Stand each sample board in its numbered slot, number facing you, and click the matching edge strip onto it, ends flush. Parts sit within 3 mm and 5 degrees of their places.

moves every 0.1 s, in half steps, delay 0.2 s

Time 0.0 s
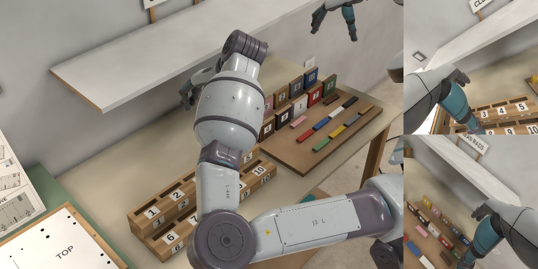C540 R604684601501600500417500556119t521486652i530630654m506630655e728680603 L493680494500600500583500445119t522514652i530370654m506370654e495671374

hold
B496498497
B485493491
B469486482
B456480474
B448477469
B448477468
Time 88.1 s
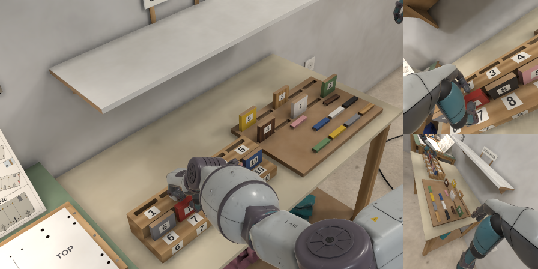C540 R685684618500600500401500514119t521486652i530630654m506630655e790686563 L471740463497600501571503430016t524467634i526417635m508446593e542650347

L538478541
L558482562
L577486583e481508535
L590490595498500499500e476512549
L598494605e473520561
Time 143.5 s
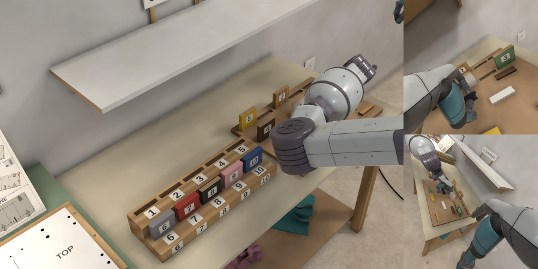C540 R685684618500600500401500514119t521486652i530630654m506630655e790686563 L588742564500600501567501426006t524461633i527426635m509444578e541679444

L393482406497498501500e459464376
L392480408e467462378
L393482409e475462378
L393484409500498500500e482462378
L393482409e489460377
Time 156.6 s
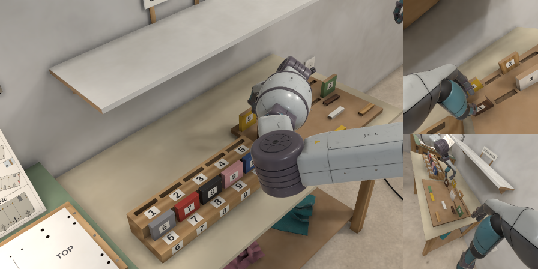C540 R685684618500600500401500514119t521486652i530630654m506630655e790686563 L540734554500600500567500426024t521464653i530420655m506419654e531666422

L500532500t500498500i500502500m500501500
L500530500t500495500i500505500m500504500e503508502
L498522499t500495500i500505500
L498514499t500495500i500505500m500504500
L501510498t500496500i500505500m500504500
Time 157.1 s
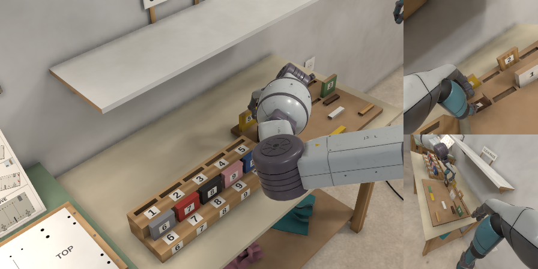C540 R685684618500600500401500514119t521486652i530630654m506630655e790686563 L540741554501600500567499426019t521461653i530423655m506422654e532669423

Lt500496500i500506500m500504500
Lt500501500i500500499m500505500
Lt500496499i500503499m499500500
Lt501489497i500507498m500501499
Lt502483495i500511497m500502498
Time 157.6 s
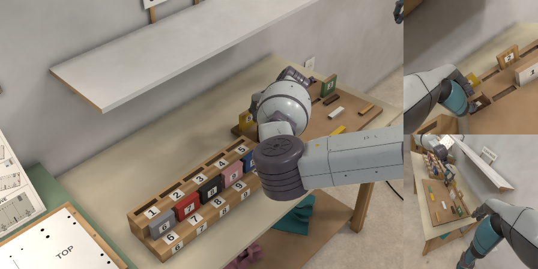C540 R685684618500600500401500514119t521486652i530630654m506630655e790686563 L540742554500600500567500426013t521460654i530427655m506427655e532670422

Lt502482494i500512496m500505498
L500496500i499512496m500505498
L500490500
L500480500
L500474500499500502500
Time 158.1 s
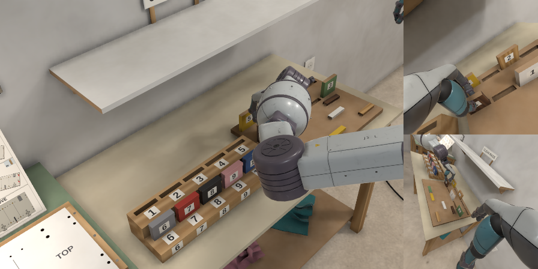C540 R685684618500600500401500514119t521486652i530630654m506630655e790686563 L540742554500600500567500426010t521457653i530428655m506426654e532669422

L500472500
L500474500
hold
L500494500
L500500500
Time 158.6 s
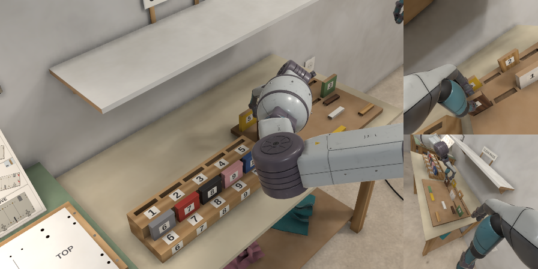C540 R685684618500600500401500514119t521486652i530630654m506630655e790686563 L540736554500600500567500426010t521457653i530427655m506426654e531667422

hold
L500496500
L498480496
L491462492e493476489
L477440477e487464471
L461430463e484458453
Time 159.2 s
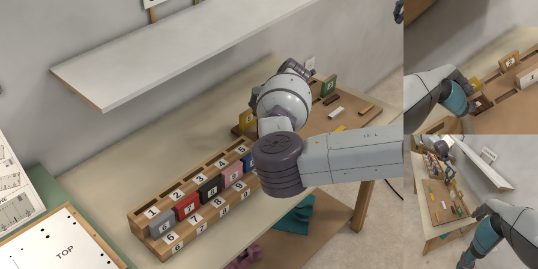C540 R685684618500600500401500514119t521486652i530630654m506630655e790686563 L539733554500600499567500426010t521457653i530427655m506426654e530665421

L445430444503500499500e485460431
L433438433e489462417
L422454424504498500500e494470408
L420472420e498478406
L416484418503500502500e502482406
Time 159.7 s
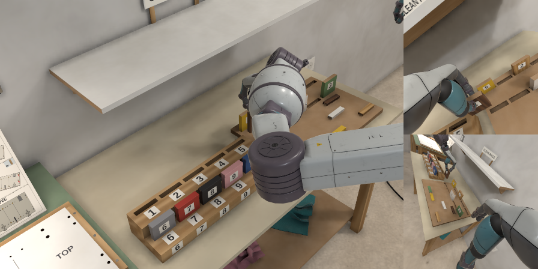C540 R685684618500600500401500514119t521486652i530630654m506630655e790686563 L527717541499600501567501426010t521457653i530427655m506426654e527656404

L416490418503500502500e506484408
L416492418e510484413
L418492419503500499500e512486421
L424494427e512486433
L436502439e511490446
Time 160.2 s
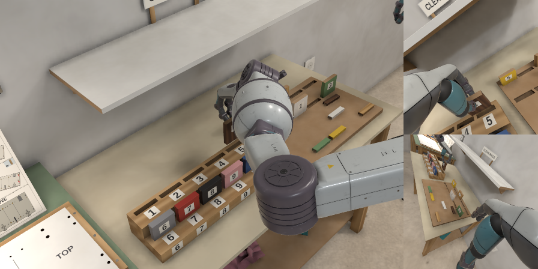C540 R685684618500600500401500514119t521486652i530630654m506630655e790686563 L506714521498600504567504426010t521457653i530427655m506426654e529651381

L456508460
L474518478500498500500
L491528492
L497530498
L501520498
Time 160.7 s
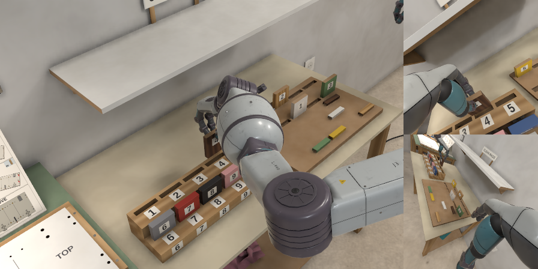C540 R685684618500600500401500514119t521486652i530630654m506630655e791686563 L493716509499600505567505426010t521457653i530427655m506426654e531651374

L501508498
hold
hold
hold
L500506500499500502500
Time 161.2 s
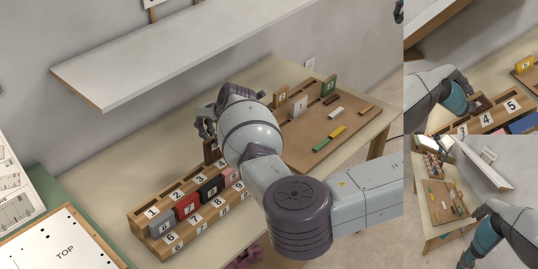C540 R685684618500600500401500514119t521486652i530630654m506630655e790686563 L493719509498600505568505426010t521457653i530427655m506426654e531652374

L500510500
L500512500
L500510500
L500510500
L500510500
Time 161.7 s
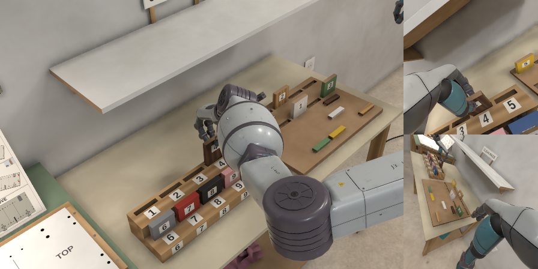C540 R685684618500600500401500514119t521486652i530630654m506630655e790686563 L493721509498600505568505426010t521457653i530427655m506426654e531653374

L500510500
L500510500
L500506500
hold
hold
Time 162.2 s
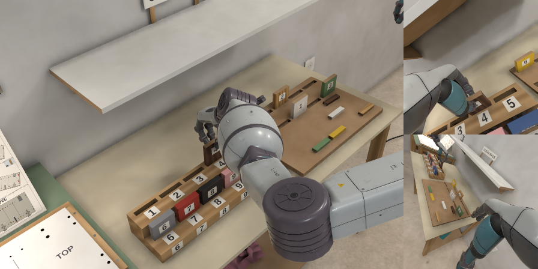C540 R685684618500600500401500514119t521486652i530630654m506630655e790686563 L493724509498600505568505426010t521457653i530427655m506426654e531654374

L500508500
L500518500
L500524500
L500520500
L500514500
L500508500t501488497i500510497
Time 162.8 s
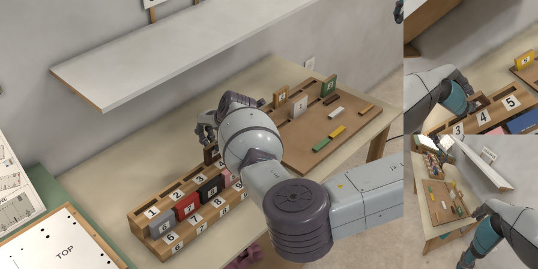C540 R685684618500600500401500514119t521486652i530630654m506630655e790686563 L493727509498600505568505426010t521457653i530427655m506426654e531656375

Lt500496499i500503499m500502499
Lt500501500i500499500m500499500
hold
Li500499500m500499500
Lt500500499i500499500m500499500
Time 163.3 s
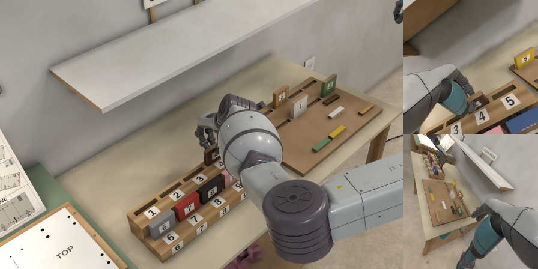C540 R685684618500600500401500514119t521486652i530630654m506630655e790686563 L493729509498600505568505426014t521459653i530426655m505425654e531656375

Lt500502500i500497500m500497500
Lt500504500i500497500m500496500
Lt500503500m500498500
Lt500501500i500498500
Li500499499
Lt501500500
L500496500
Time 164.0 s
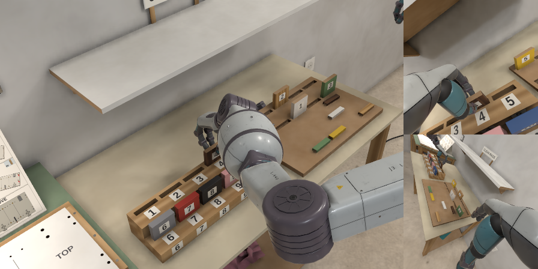C540 R685684618500600500401500514119t521486652i530630654m506630655e790686563 L493729509498600505568505426020t521462653i530422655m505422654e531656375

L500482500e498488499
L502470501e498482496
L509466505
L516472512
L532476528
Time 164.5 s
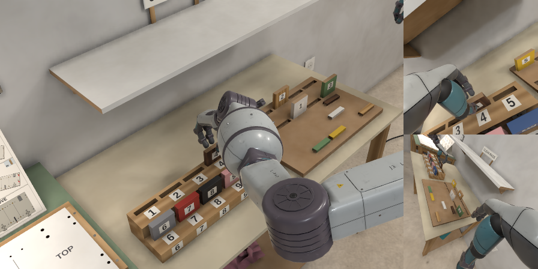C540 R685684618500600500401500514119t521486652i530630654m506630655e790686563 L493725509497600505568505426021t521462653i530422654m505422654e531654374

L550484546t500502500i500498500m500498500
L569492564e490506552
L578498572e489508566
L582502577e489512573
L582508577498500499500e491518578
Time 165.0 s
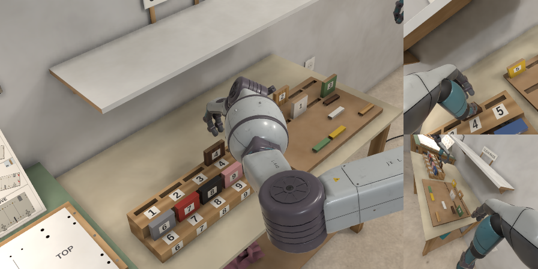C540 R685684618500600500401500514119t521486652i530630654m506630655e791686563 L505720520498600505568505426024t521464653i530420654m505420654e529655384

L581508576e495518583
L580508577497502498500e497518587
L580512577e502518592
L581514578e505520594
L581510578497500501500e510516594
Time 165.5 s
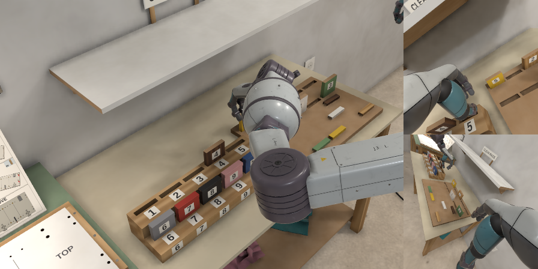C540 R685684618500600500401500514119t521486652i530630654m506630655e790686563 L526722539499600503567503426024t521464653i530420654m505420654e528659405

L580510577e513516596
L580508577498500499500e516514598
L582510577497502498500e520516596
L580506577e525514599
L581506578e529512596
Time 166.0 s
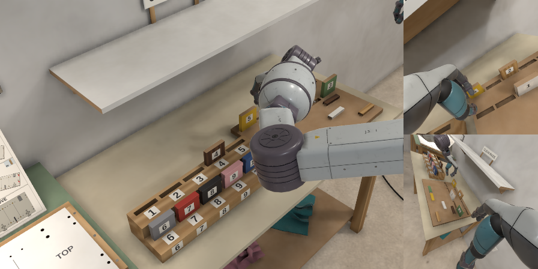C540 R685684618500600500401500514119t521486652i530630654m506630655e791686563 L544725557499600501567501426024t521464653i530420654m505420654e530663425

L580506577500500500500e535512595
L581506576e538512592
L571508568e537512582
L561516557e534514569
L541520541e526514546
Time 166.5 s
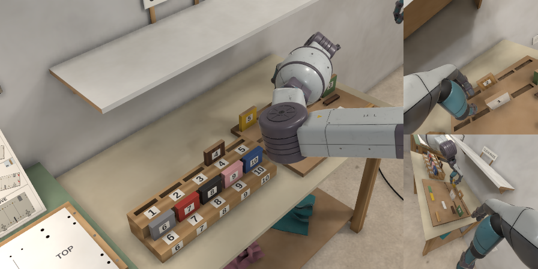C540 R685684618500600500401500514119t521486652i530630654m506630655e791686563 L567726578500600500567499425024t521464653i530420654m505420654e540666453

L525522524e519514527
L509528508e511514509
L503530502
L500518500
hold
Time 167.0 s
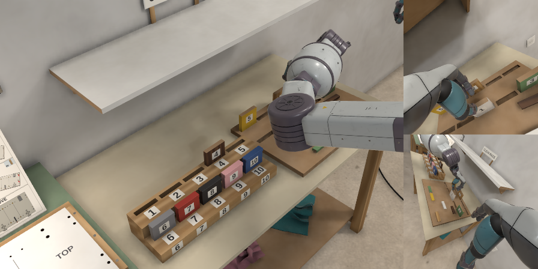C540 R685684618500600500401500514119t521486652i530630654m506630655e790686563 L575732586500600499567500426024t521464653i530420654m505420654e545670460

hold
hold
hold
L498510499
L498520499
L498530499
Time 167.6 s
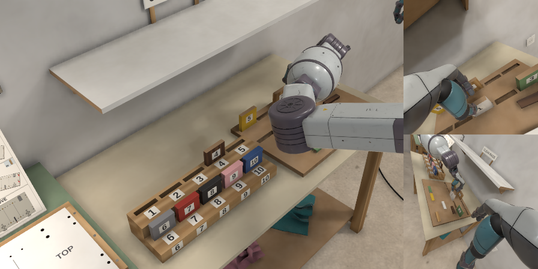C540 R685684618500600500401500514119t521486652i530630654m506630655e791686563 L575734586500600500567500425024t521464653i530420654m505420654e545670460

L500532500t500498500i500501500m500502500
L500530500t500495500i500504500m500505500
L500522500
L500514500t500496500i500504500m500505500
L500508500t500496500i500504500m500505500
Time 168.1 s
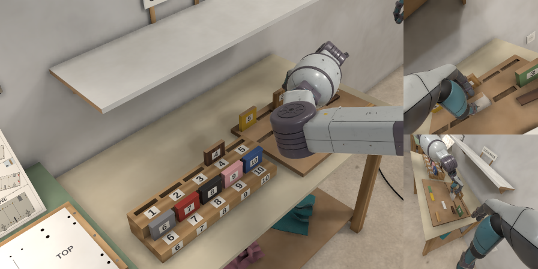C540 R685684618500600500401500514119t521486652i530630654m506630655e790686563 L575741586500600500567500425017t521461653i530423654m505424654e546675460

Lt500496500i500504500m500505500
Lt500501500i500505500m501500500
Lt500498499i500501500m501502499
Lt501492498i500503499m500503499
Lt501485496i500506497m500505498
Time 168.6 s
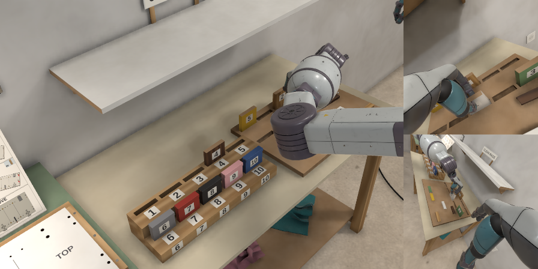C540 R685684618500600500401500514119t521486652i530630654m506630655e790686563 L575742586500600500567500425013t521460654i530427655m506427655e547675460

Lt501482494i500509496m500506497
L500496500t501483495m500507497
L500490500i499510497e496488502
L500480500
L500472500
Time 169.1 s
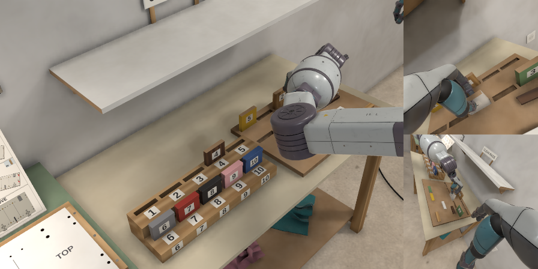C540 R685684618500600500401500514119t521486652i530630654m506630655e790686563 L575742586500600500567500425010t522457653i530427654m505427655e546675460

L502472501
L500474500
L500484500
hold
hold
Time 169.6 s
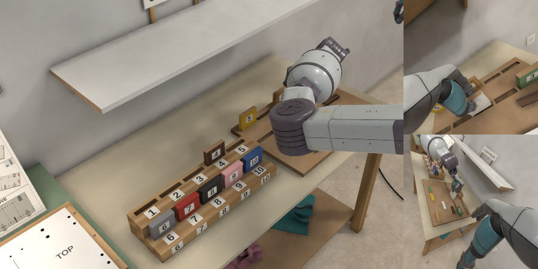C540 R685684618500600500401500514119t521486652i530630654m506630655e790686563 L575736586500600500567500425010t521457653i529427654m505428655e545672460

hold
L493484496
L484466488
L461450472e471468467
L439448454e463462445
L411444438e454460421
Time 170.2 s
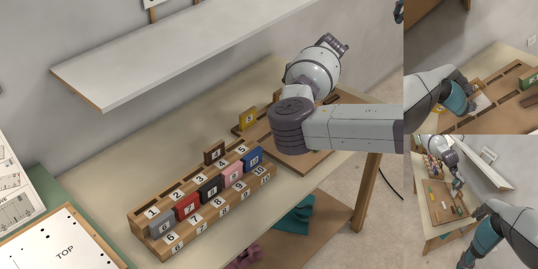C540 R685684618500600500401500514119t521486652i530630654m506630655e791686563 L571730583500600500567500425010t521457653i529427654m505428655e542669457

L399444427e453462407
L393450418e456466397
L391454417e462466392
L390460414e469468391
L390464412500502500500e475472390
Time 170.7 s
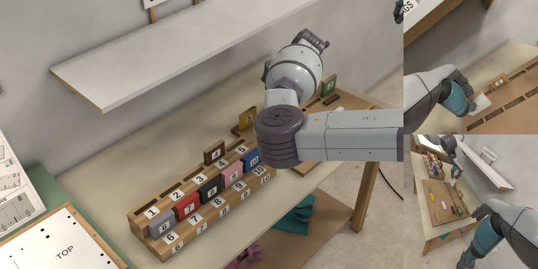C540 R685684618500600500401500514119t521486652i530630654m506630655e790686563 L546717565500600500567500425010t521457653i529427654m505428655e531659433

L391466410e479474390
L392472408e485476391
L393476406500500500500e492478395
L393474406502502501500e498478397
L395478403e502482402
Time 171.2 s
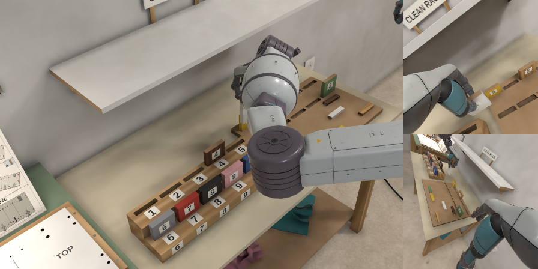C540 R685684618500600500401500514119t521486652i530630654m506630655e790686563 L519709542499600501566501425010t521457653i529427654m505428655e527653406

L396482401e506482408
L396486401e509482410
L396486401502502501500e512484417
L397490399e515488420
L398492398e516488426
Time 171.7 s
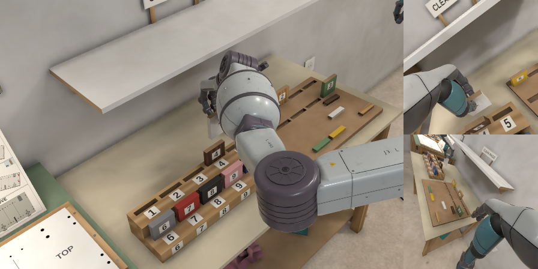C540 R685684618500600500401500514119t521486652i530630654m506630655e790686563 L492705517499600501565502424010t521457653i529427654m505428655e528648382

L399498396e517488431
L399500396e518490438
L402506395500500500500t500484495e517496447
L403510394e518502455
L403516394e516500461
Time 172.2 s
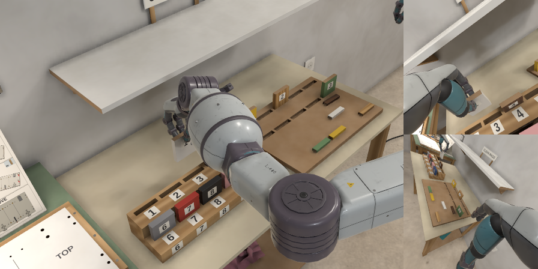C540 R685684618500600500401500514119t521486652i530630654m506630655e790686563 L466704491499600502564502423010t521457653i529427654m505428655e532646366

L408520397502500501500e512500468
L419532406e509506477
L434534424
L454536447
L474544466
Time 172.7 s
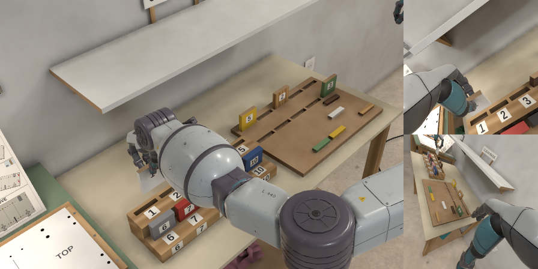C540 R685683618500600500401500514119t521486652i530630654m506630655e790686563 L444710466499600503564503423010t521457653i529427654m505428655e535647359

L488538486499500502500
L498532496
L500518500
hold
L500500500
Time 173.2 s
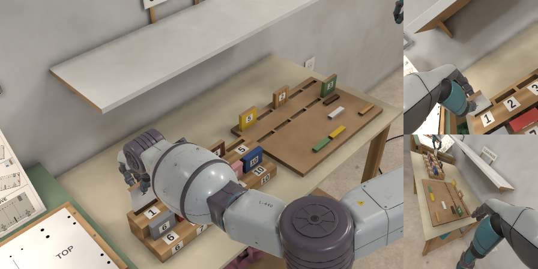C540 R685684618500600500401500514119t521486652i530630654m506630655e790686563 L441719462498600502564503423010t521457653i529427654m505428655e535650359

L502500501
hold
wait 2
L502506501
L501514503
L501516503
